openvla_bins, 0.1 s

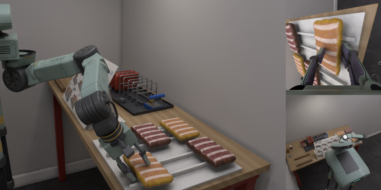R -15 212 765, 43 73 52, -77 60 -21, 48. Base. Camera 505, 5 -94 -34

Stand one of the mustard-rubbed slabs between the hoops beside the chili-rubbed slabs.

127 127 127 128 128 128 83 128 128 128
